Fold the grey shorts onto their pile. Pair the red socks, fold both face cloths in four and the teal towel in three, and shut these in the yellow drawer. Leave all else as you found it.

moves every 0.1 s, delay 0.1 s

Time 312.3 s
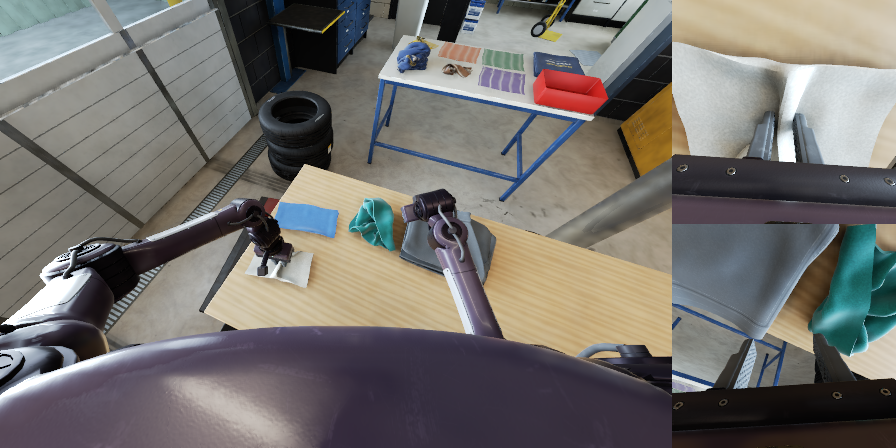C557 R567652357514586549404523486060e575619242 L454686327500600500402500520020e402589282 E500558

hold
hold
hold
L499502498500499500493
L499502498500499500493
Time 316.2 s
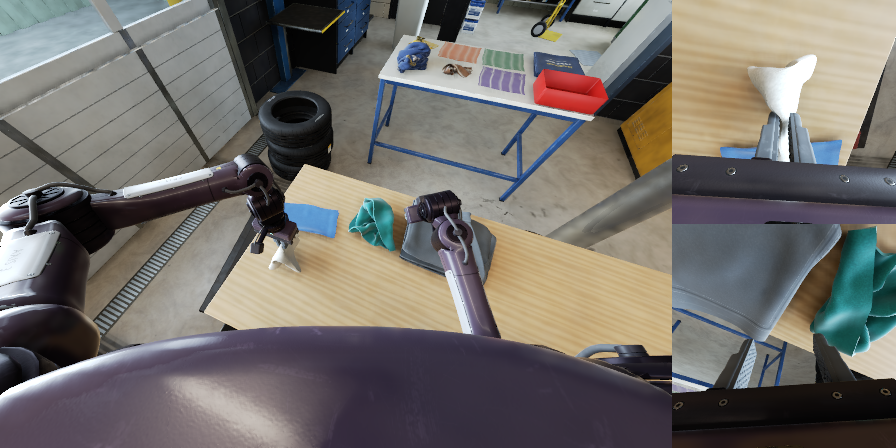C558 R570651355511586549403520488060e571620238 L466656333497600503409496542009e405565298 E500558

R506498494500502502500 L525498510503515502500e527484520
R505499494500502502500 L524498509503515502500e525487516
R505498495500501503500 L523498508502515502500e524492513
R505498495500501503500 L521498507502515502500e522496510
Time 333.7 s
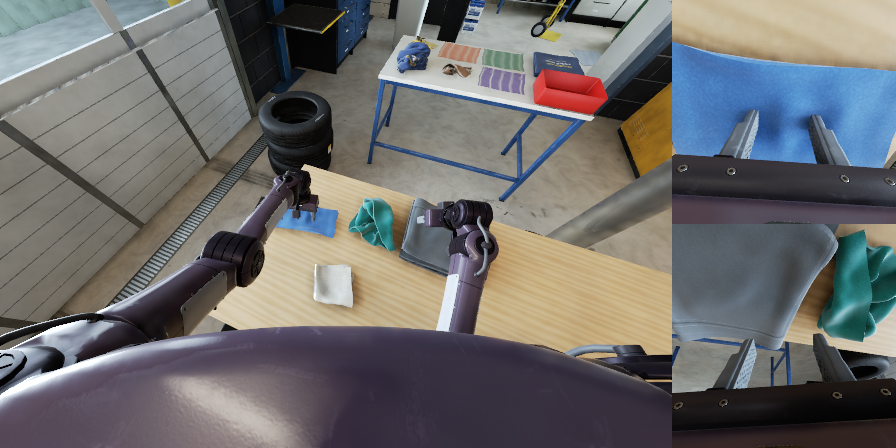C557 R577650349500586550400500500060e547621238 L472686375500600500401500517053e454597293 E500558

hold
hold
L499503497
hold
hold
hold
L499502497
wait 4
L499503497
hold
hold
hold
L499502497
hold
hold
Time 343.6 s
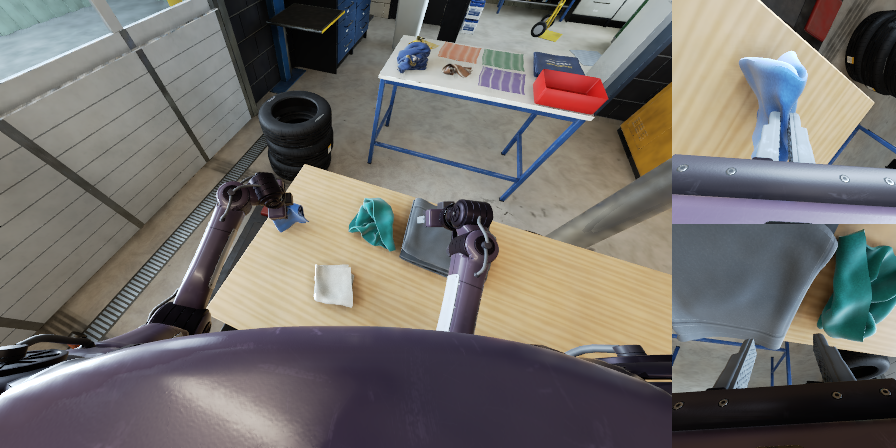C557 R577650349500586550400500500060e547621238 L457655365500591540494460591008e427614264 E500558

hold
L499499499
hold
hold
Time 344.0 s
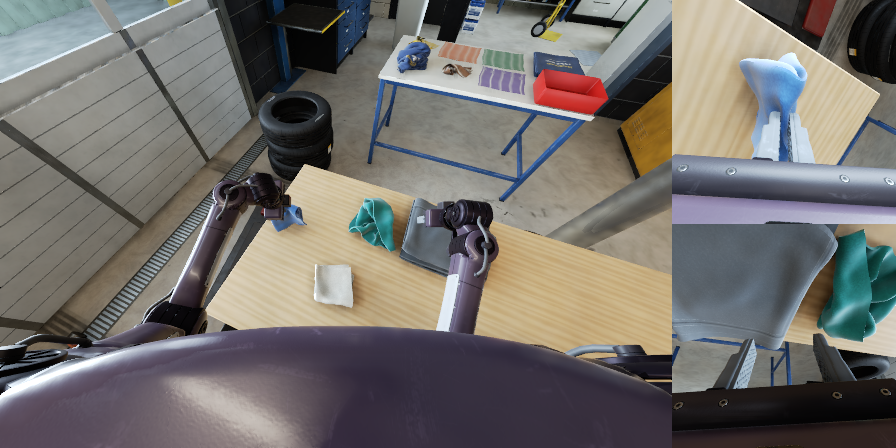C557 R577650349500586550400500500060e547621238 L457656365500591540500460591008e426614264 E500558

hold
hold
hold
L501499498
hold
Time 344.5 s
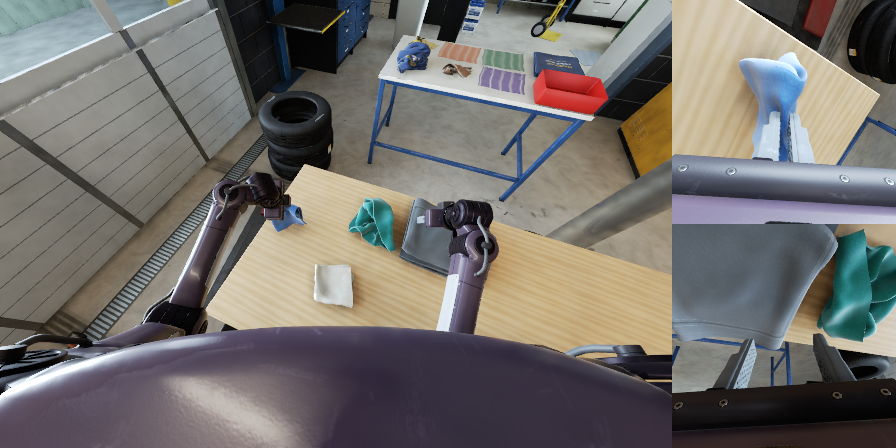C557 R577650349500586550400500500060e547621238 L457656365500591540500460591008e426614264 E500558

hold
hold
hold
hold
hold
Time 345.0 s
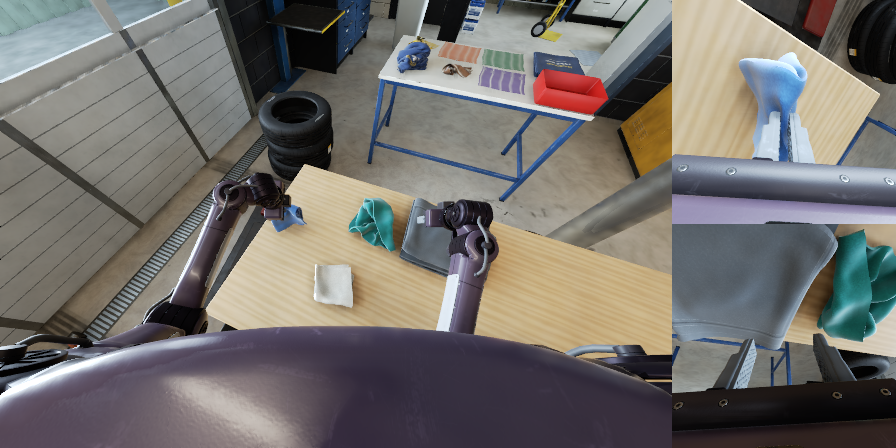C557 R577650349500586550400500500060e547621238 L457656365500591540500460591008e426614264 E500558

hold
hold
L500503498502501500500
L500509497503501500500
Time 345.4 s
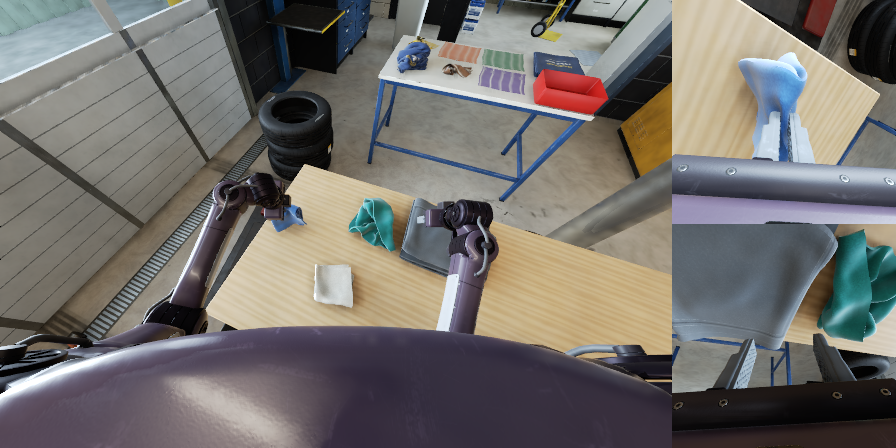C557 R577650349500586550400500500060e547621238 L457656365500591541500459591008e425614263 E500558

L500513494505501500500
L500513490506501500500
L499510485507501500500
L500507482508501500500
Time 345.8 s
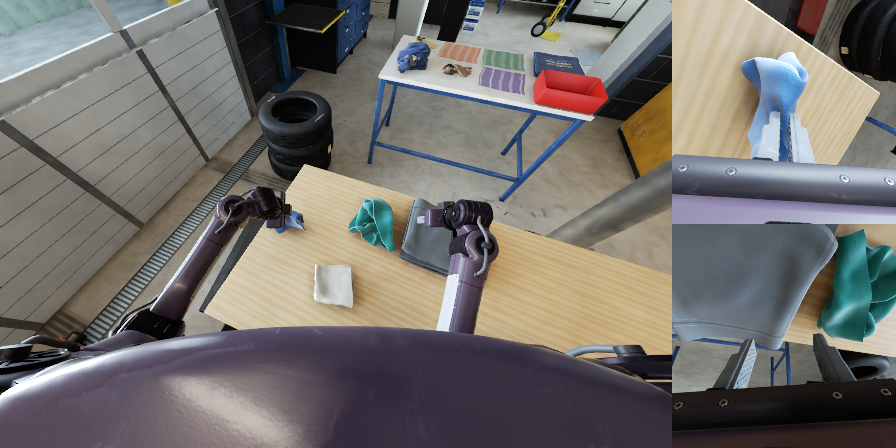C557 R577650349500586550400500500060e547621238 L457662360500587550501450587008e414612257 E500558

L501506479509501500500
L501505477509500500500
L500506478508500500500
L500507480507500500500
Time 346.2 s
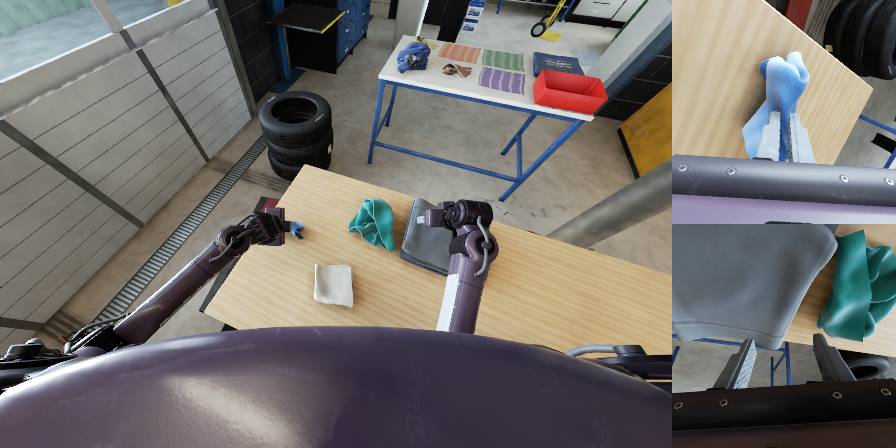C557 R577650349500586550400500500060e547621238 L457665352500581559501441581008e401606250 E500558

L500509481507500500500
L501510482507501500500
L501510482507500500500
L500511482507500500500
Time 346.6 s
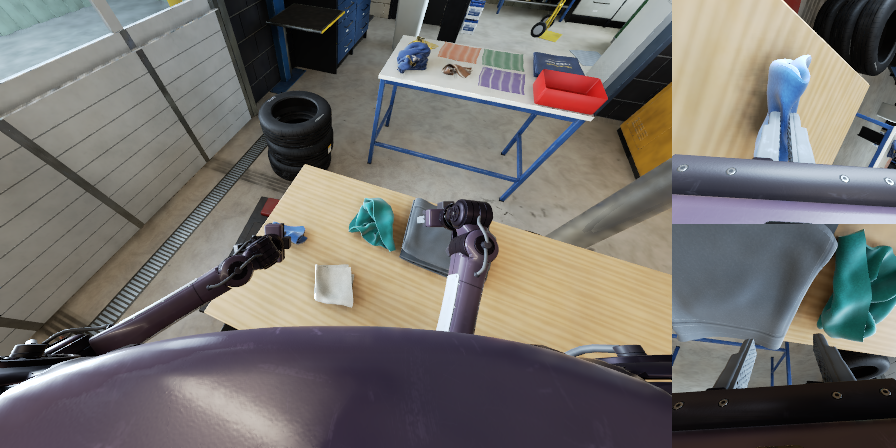C557 R577650349500586550400500500060e548621238 L457670343501574567501433574008e395602246 E500558

L500512482507500500500
L500512482507500500500
L500511482507500500500
L500510482507500500500
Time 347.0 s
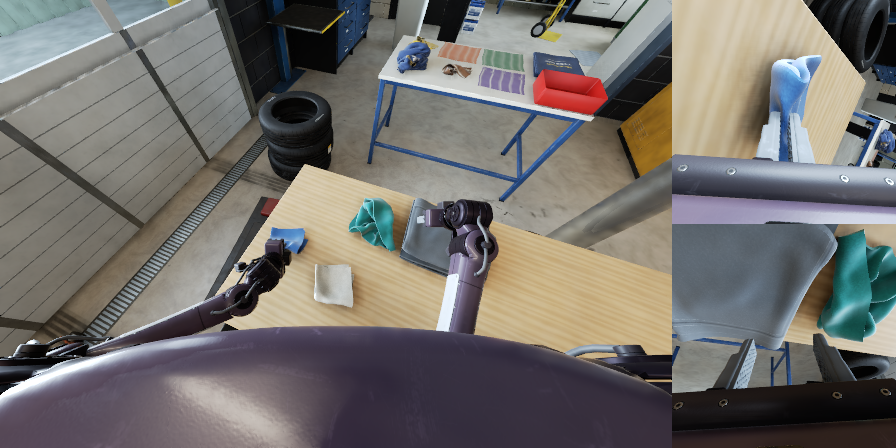C557 R577650349500586550400500500060e548621238 L457675336501568573501427568008e395601243 E500558

L500510482506500500500
L500510482506499501500
L501510481506500500500
L501510481505500500500
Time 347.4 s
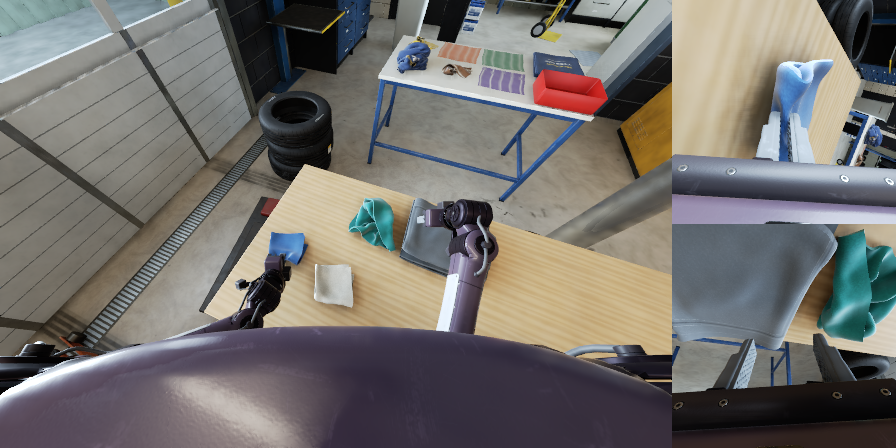C557 R577650349500586550400500500060e548621238 L457680328501561579501421561008e396603239 E500558

L500508485505500500500
L500506489504500500500
hold
L501500498
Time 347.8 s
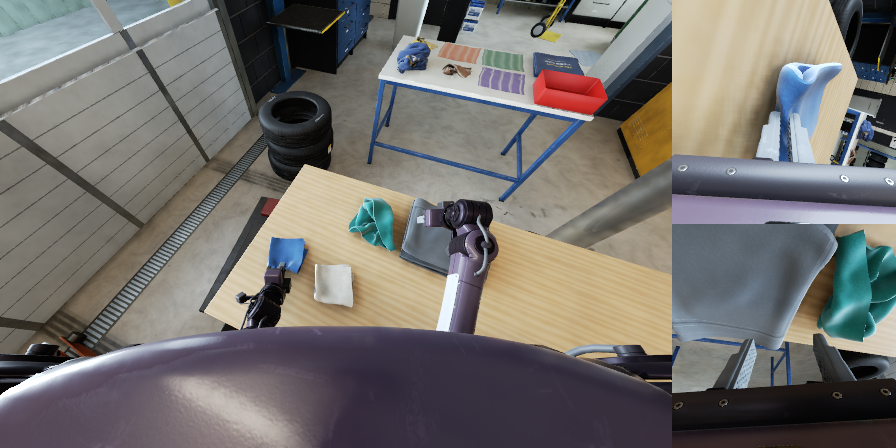C557 R577650350500586550400500500060e548621239 L457683324501557582501418557008e398605237 E500558

hold
hold
L500497501500499500508
L500495503500499500524
L501494504
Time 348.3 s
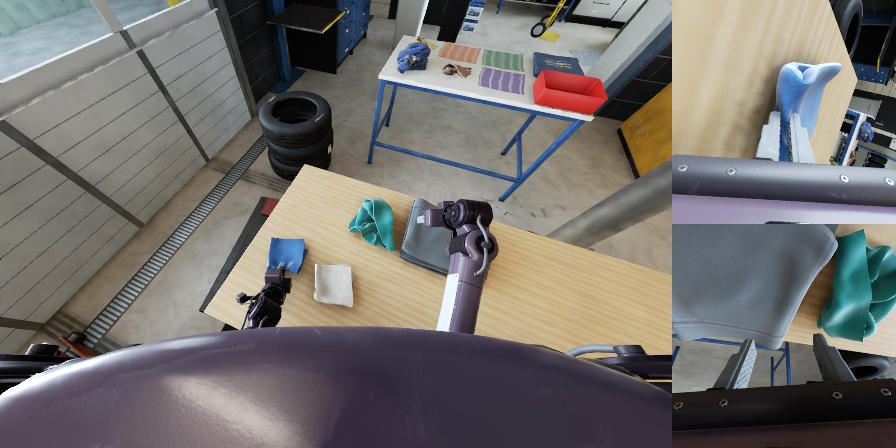C557 R577650350500586550400500500060e548621239 L457682325500558582500418558008e398605237 E500558

L501495503501500500500
L500496501
L500498500
hold
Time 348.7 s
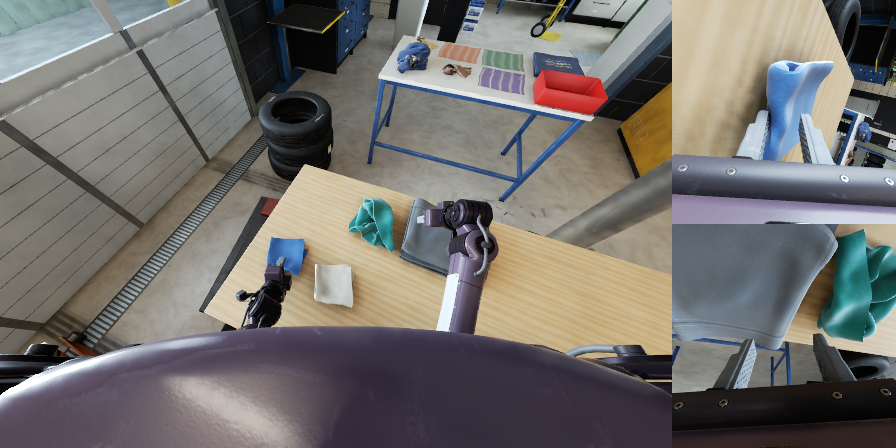C557 R577650350500586550400500500060e548621239 L457681325500557582500418557032e398604238 E500558

hold
hold
L501498489
L501496479500500500506
L500493474
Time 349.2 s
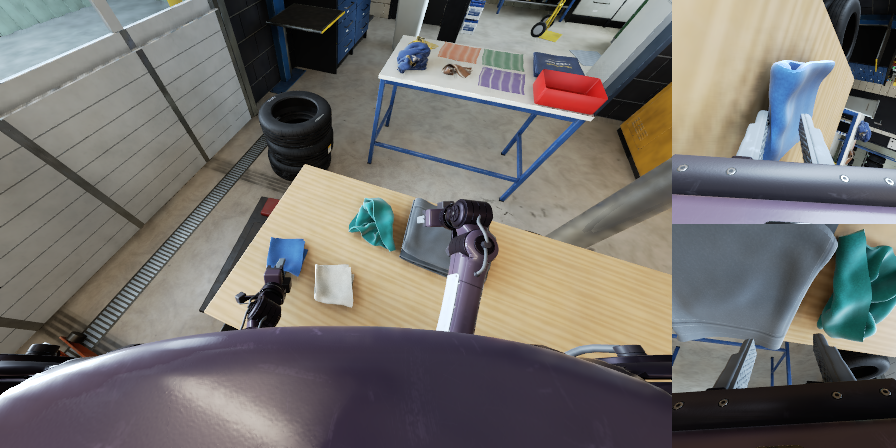C557 R577650349500587550400500500060e548621238 L457680321500557582500418557032e397604235 E500558

L500490475499500499510
L500489484494500499500
L500487494488500500503e486486507
L500484500484500500500
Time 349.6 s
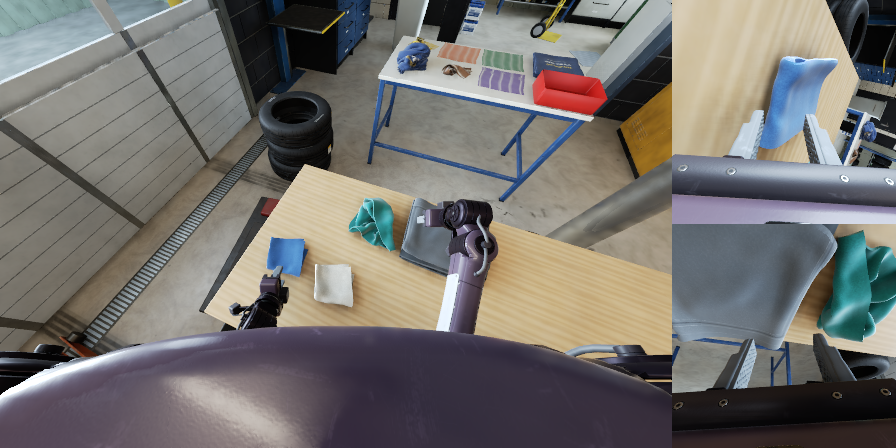C557 R577650350500586550400500500060e548621239 L457675314501565576500424565045e392599235 E500558

L501482502484500500504
L501482504485500500500
L501481507487500500500
L501481508489500500500e499500495
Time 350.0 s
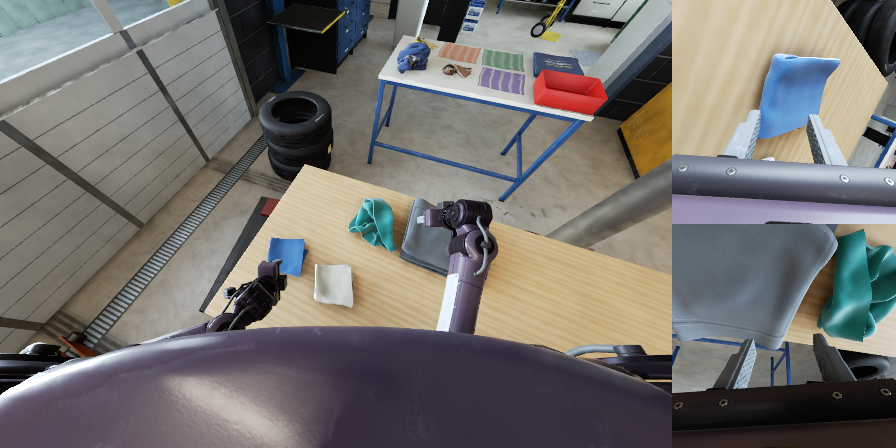C557 R577650350500586550400500500060e548621238 L457667316501580559500441580049e386593238 E500558

L501482509490500500500
L500486508492500500500
L499493503
L500499499
